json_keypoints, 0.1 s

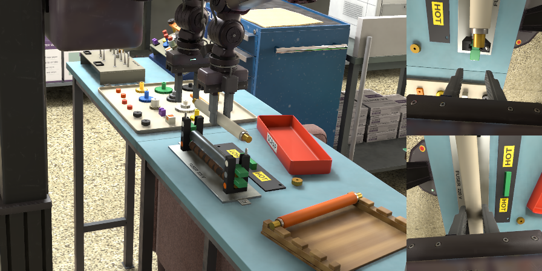R 361 -19 145, 0 0 -100, 100 4 0, 25. L 356 166 137, 0 0 -100, -100 0 0, 38. Base. Camera -332 -1357 706, 41 83 -37, 91 -41 6
{"right": {"points": [360.1, -18.3, 265.2, 338.2, -19.4, 145.2, 382.9, -17.6, 145.3]}, "left": {"points": [356.0, 166.4, 257.1, 327.0, 166.3, 137.0, 385.0, 166.2, 137.1]}, "base": [0.0, 0.0, 0.000]}

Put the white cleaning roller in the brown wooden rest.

{"right": {"points": [373.0, -60.2, 270.7, 355.4, -64.9, 150.7, 391.3, -56.0, 150.8]}, "left": {"points": [356.1, 166.4, 257.2, 327.2, 166.4, 137.2, 385.2, 166.3, 137.2]}, "base": [0.0, 0.1, 0.000]}
